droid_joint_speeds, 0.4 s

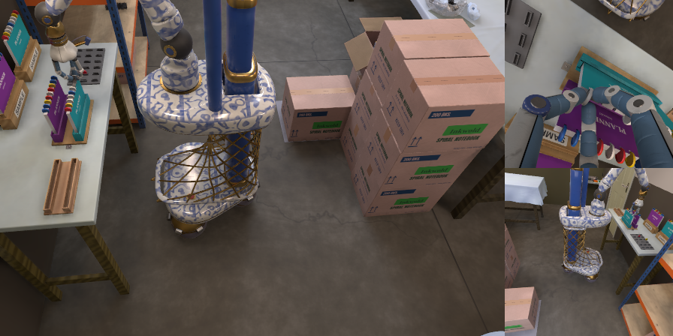R joints 25 20 26 117 -12 46 -83, 450 -25 925, -1 -1 -100, 0 100 -1, 9, tips 0 -12 147, 11 7 147, -11 6 147. Torso joints 512. Base. Camera -10 1170 1915, -12 -58 -80, -99 13 6

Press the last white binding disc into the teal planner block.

[0.00, 0.00, 0.00, 0.00, 0.00, 0.00, 0.00, 0.94, 0.000, 0.053, -0.037, -0.066, -0.039, -0.057, 0.065, -0.039, -0.058, 0.000, 0.000, 0.000, 0.000]
